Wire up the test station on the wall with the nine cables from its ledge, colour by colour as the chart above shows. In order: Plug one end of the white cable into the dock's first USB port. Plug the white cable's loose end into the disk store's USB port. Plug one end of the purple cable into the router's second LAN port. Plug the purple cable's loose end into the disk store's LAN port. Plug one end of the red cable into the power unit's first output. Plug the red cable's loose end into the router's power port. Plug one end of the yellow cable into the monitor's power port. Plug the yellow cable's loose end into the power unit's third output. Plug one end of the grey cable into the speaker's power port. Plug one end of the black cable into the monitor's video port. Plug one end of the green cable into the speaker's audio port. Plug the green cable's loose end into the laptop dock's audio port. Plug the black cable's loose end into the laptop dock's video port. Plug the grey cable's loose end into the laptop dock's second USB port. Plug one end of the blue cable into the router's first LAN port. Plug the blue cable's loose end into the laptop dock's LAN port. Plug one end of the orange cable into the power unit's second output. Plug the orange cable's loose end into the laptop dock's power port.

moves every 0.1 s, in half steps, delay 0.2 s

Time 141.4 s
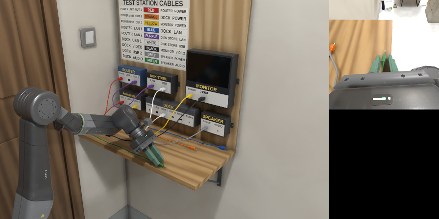C522 R498654488562570465450500413023e407576446

hold
R498500499
R498500499500500500477
hold
hold
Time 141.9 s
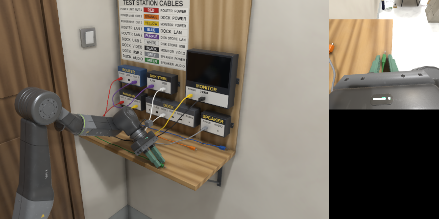C522 R499655488562570465450500413023e407576446

hold
hold
hold
hold
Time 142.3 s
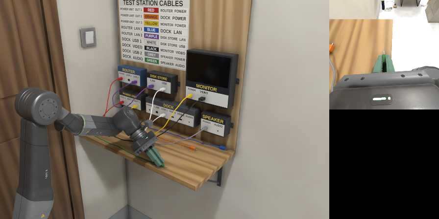C522 R499655488562570465450500413010e407576446

hold
hold
R500500500
R501500498
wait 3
R500490500
R503478497
R516462490
R534450479
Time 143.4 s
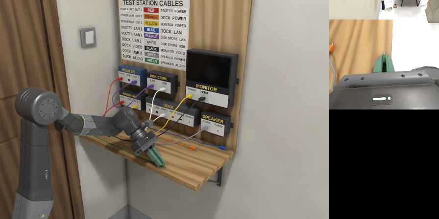C522 R499654488562570465450500413010e407576446

R557446468
R572448460
R577454463500496500500
R573458471498492499500
